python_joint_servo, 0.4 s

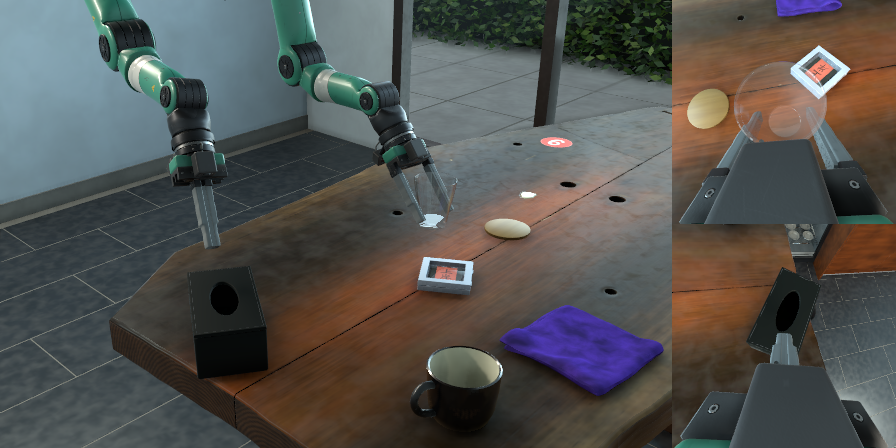R joints -22 40 47 -12 -50 8, 573 -13 133, 62 7 -78, 27 -95 13, 0. L joints 28 7 85 2 -51 -2, 415 411 71, 59 29 -75, 45 -89 1, 65. Torso joints 342. Base. Camera 1690 -73 671, -88 21 -42, 23 97 0
right.servo_j([-0.380, 0.699, 0.824, -0.214, -0.873, 0.140])
right.gripper.move(0.000)
left.servo_j([0.485, 0.123, 1.478, 0.031, -0.883, -0.027])
left.gripper.move(0.065)
torso.move(0.342)
base.move(0.000, 0.000, 0.000)

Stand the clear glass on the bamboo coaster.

right.servo_j([-0.381, 0.701, 0.820, -0.216, -0.872, 0.142])
left.servo_j([0.664, 0.287, 1.238, -0.041, -0.803, 0.067])
left.gripper.move(0.054)
